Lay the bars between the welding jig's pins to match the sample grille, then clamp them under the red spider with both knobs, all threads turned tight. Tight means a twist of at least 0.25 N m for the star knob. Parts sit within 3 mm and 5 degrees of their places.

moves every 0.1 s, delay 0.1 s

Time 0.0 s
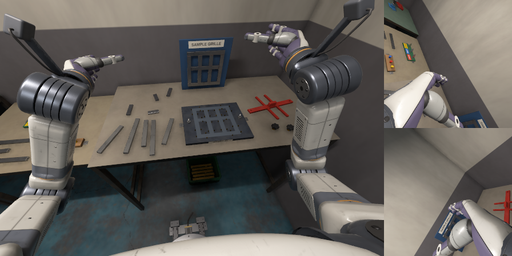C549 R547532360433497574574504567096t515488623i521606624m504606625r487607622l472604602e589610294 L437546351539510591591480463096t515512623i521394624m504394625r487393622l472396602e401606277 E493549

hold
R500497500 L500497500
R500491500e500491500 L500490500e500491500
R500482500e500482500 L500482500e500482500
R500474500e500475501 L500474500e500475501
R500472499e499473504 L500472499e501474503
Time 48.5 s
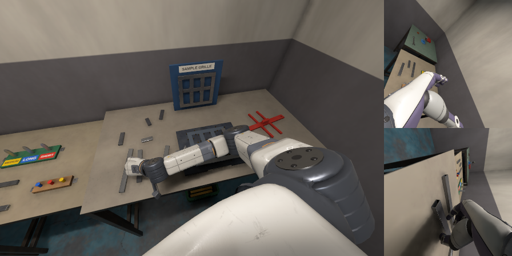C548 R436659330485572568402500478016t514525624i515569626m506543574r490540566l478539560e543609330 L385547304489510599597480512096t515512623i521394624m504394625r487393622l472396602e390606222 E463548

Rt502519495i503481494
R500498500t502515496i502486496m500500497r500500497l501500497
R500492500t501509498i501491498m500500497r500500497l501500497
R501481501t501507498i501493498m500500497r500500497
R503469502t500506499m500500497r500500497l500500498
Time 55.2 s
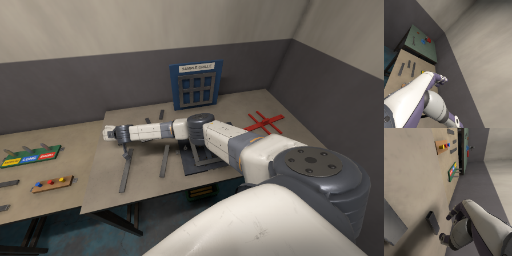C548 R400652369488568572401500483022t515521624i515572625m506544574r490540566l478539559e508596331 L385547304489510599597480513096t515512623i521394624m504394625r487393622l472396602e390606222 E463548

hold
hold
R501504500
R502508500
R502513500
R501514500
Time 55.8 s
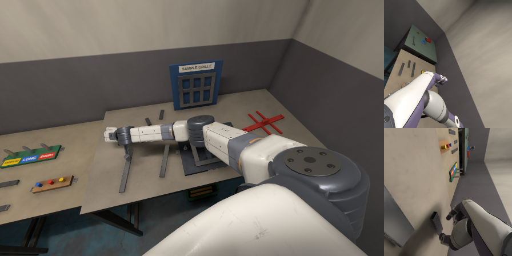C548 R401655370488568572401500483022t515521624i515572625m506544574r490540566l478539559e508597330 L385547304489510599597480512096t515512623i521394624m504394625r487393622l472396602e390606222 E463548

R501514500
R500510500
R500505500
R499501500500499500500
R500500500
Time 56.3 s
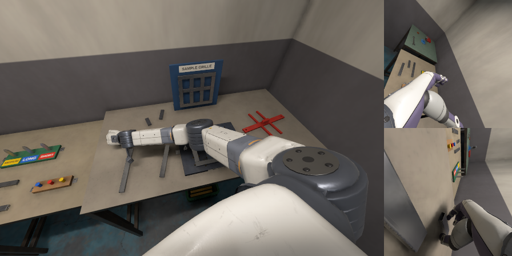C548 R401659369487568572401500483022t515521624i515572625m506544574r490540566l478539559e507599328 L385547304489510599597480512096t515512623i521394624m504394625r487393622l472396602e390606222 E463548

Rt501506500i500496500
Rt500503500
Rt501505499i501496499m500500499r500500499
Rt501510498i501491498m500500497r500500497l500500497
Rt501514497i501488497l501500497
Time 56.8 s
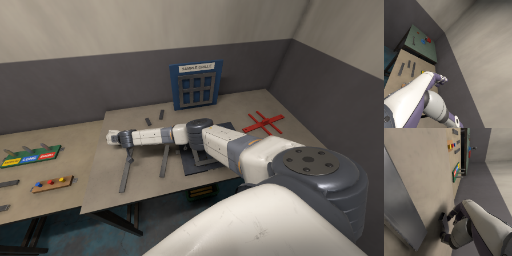C548 R401659370487568572402500482013t515527623i516567624m506544573r490540565l478539559e508599328 L385547304489510599597480512096t515512623i521394624m504394625r487393622l472396602e390606222 E463548

Rt500507499i500494499m500500497r500500497
Rt500505499i500496499m500500497r500500497l501501498
Rt501506499i501493499m500500497r500500497l501501498
R500499500t501507499m500500497r500500497l500500498
R500493500t501508498i501492498m500500497r500500497l500500498
R501485500t501509498i501491498m500500497l500500498
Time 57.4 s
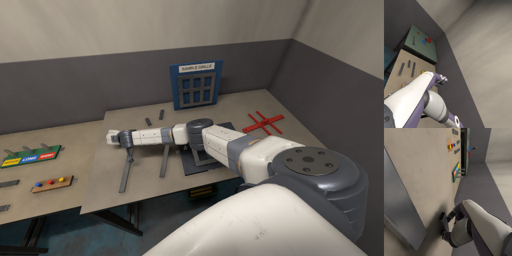C548 R401658370487568572402500483009t515530624i516564624m507544567r490540560l479540554e508599329 L385547304489510599597480512096t515512623i521394624m504394625r487393622l472396602e390606222 E463548

R504472499t501510498m500500497r500501497l500501498
R510463498i501490498m500500497l500501498e517483518
R525461497t500511497i501489497m500501498e532483523
R541466495t501512497i502488497m500501498r499501499l500501499
R554481493t501513496i502487496
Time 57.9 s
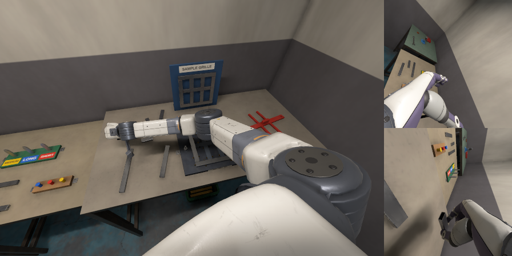C548 R410643368487568572402500482008t515531624i515564625m507545563r490541557l478541551e520593338 L385547304490510599597480512096t515512623i521394624m504394625r487393622l472396602e390606222 E463548

R558490492500499500500r499502499
R561499491
R561500491500499499500
R561501491
R561501491e559489498
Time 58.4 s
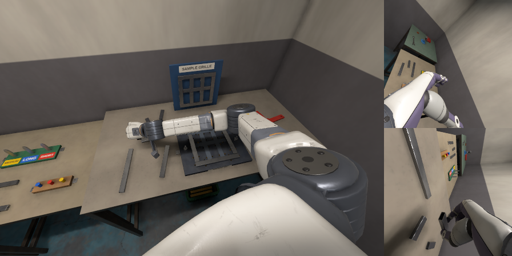C548 R438640364486568572402500481008t515531624i516564625m507545563r490543556l478542551e549592341 L385547304490510599597480512096t515512623i521394624m504394625r487393622l472396602e390606222 E463548

R562502491499499500500
R561501491
R561501491
R561501491500499499500
R561501491
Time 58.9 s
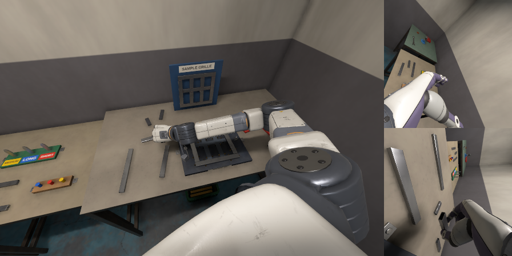C548 R469640359485568572402500479008t515531624i516564625m507545563r490543556l478542551e579584336 L385547304490510599597480512096t515512623i521394624m504394625r487393622l472396602e390606222 E463548

R560500491500499500500
R561501491
R560500492500499500500
R560500492
R560500491
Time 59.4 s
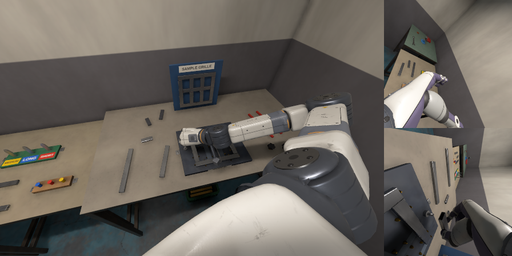C548 R499640355484568571403500478008t515531624i516564625m507545563r490543556l478542551e602567324 L385547304490510599597480512096t515512623i521394624m504394625r487393622l472396602e390606222 E463548

R560501491500499500500
R557501492
R555504492e516463477
R553508493
R543515494500500500500
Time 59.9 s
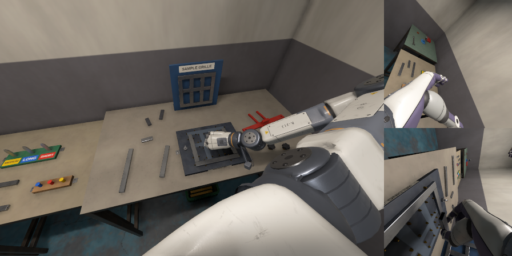C548 R527641351483568571403500477008t515531624i516564625m507545563r490543556l478542551e613546312 L385547304490510599597480512096t515512623i521394624m504394625r487393622l472396602e390606222 E463548

R531521495
R517523497
R507519499
R500510500
R499504500
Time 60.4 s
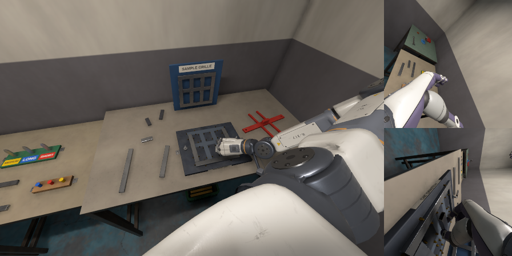C548 R536650350483568571403500476008t515531624i516564625m507545563r490543556l478542551e612548312 L385547304489510599597480512096t515512623i521394624m504394625r487393622l472396602e390606222 E463548

hold
Rt500512496
hold
R500500500500499500500
R501501500500498500500
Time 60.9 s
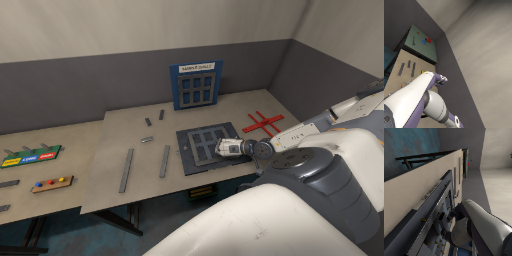C548 R536650350483568571403500476008t514531624i516564625m507545563r490543556l478542551e612548313 L385547304489510599597480512096t515512623i521394624m504394625r487393622l472396602e390606222 E463548

R502503501
R501505501500499500500
R500505500
R500505500
R500505499
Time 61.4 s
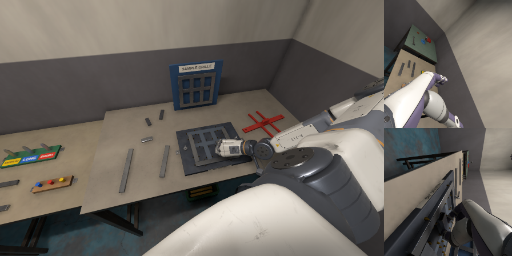C548 R536652350481568571403500474008t514531624i516564625m507545563r490543556l478542551e612549313 L385547304489510599597480512096t515512623i521394624m504394625r487393622l472396602e390606222 E463548

R500506499
R500505499
R501504499
hold
R500501499
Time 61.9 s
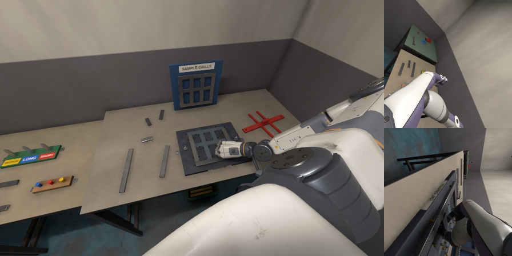C548 R536655350481568571403500475008t514531624i516564625m507545563r490543556l478542551e611551314 L385547304489510599597480512096t515512623i521394624m504394625r487393622l472396602e390606222 E463548

hold
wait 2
R500500500t501507498i501492498
R500499500t500501500i500499500
R500493500t500498500i500502500
R499485501t500499500i500501500
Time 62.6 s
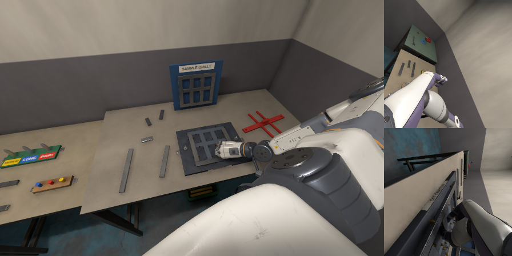C548 R536654349481568571403500475010t514530624i515565625m507545563r490543556l478542551e611550314 L385547304489510599597480512096t515512623i521394624m504394625r487393622l472396602e390606222 E463548

R495474505t500498500i500502500
R488468510t500495500i500504500m500500501
R475470521500501500500t500493500i500505500m500499505r500498503l500500503
R464478530500503500500i500505500m500498507r500498506l501498505
R459488532500503500500m500498508r500499504l500499503
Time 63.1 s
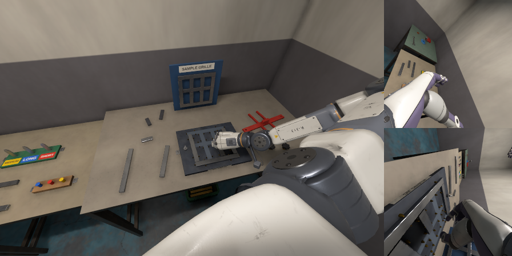C548 R527641357483568571403500476019t514523624i515570625m507544567r490541559l478541554e612547313 L385547304489510599597480513096t515512623i521394624m504394625r487393622l472396602e390606223 E463548

R462496530500503500500t501498500m500500506r500500502l501498505
R465500528500503500500m500501504r500500502
R465500528500504500500m500501503
R466500527500504500500r500500502l500500502
R462499530500504500500r500500502e480536517
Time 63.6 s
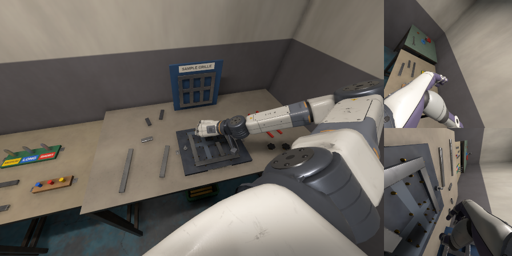C548 R510640371487568572402500482021t515521624i515572625m507544574r490541563l479539559e605561322 L385547304489510599597480513096t515512623i521394624m504394625r487393622l472396602e390606222 E463548

R457500534500504500500r500500502e471536522
R454501536500504500500r500500502e466533524
R452499539500504500500r500500502e459527527
R453501537500504500500
R453500538500504500500
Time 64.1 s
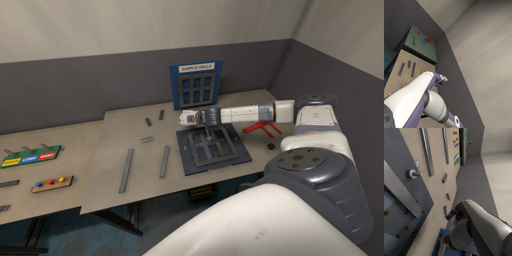C548 R487640389492568572401500489022t515521624i515572625m507544574r490541566l478539559e588576333 L385547304489510599597480513096t515512623i521394624m504394625r487393622l472396602e390606222 E463548

R453500537500504500500
R453499538500504500500
R453500537501504500500
R454501537501505500500
R456505536500504500500
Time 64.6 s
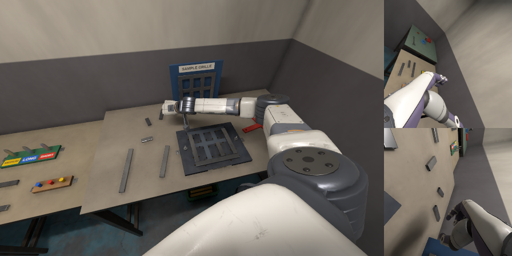C548 R464640408497568573400500496022t515521624i515572625m507544574r490541566l478539559e562583343 L385547304489510599597480513096t515512623i521394624m504394625r487393622l472396602e390606222 E463548

R458511535500504500500
R467519528
R477526518
R489526510
R497521504
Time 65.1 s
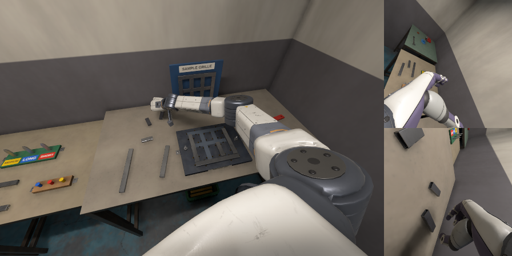C548 R449649419500569573400500499022t515521624i515572625m507544574r490541566l478539559e538586344 L385547304489510599597480513096t515512623i521394624m504394625r487393622l472396602e390606222 E463548

R501513501
hold
R500502500500501500500
hold
hold
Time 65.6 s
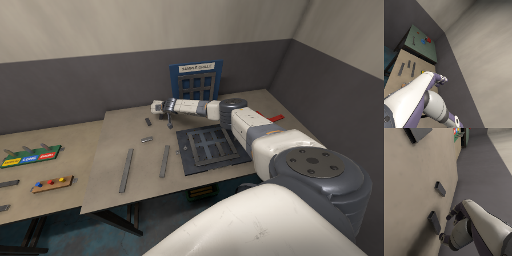C548 R449652420500568573400500500022t515521624i515572625m507544574r490541566l478539559e536588343 L385547304489510599597480512096t515512623i521394624m504394625r487393622l472396602e390606222 E463548

R501504500
R501508500
R501513499
R500515499
R500513500501500500500
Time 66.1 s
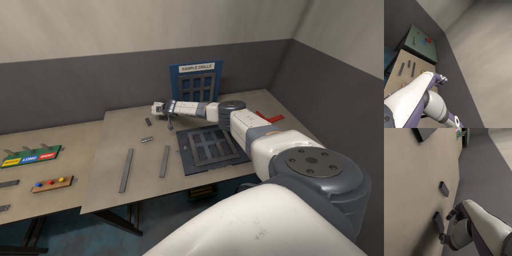C548 R449657419500569573400500500022t515521624i515572625m507544574r490541566l478539559e535590342 L385547304489510599597480512096t515512623i521394624m504394625r487393622l472396602e390606222 E463548

R500509500
R501505500
hold
R500501500
Rt500505500i500495500
Rt500501500i500498500
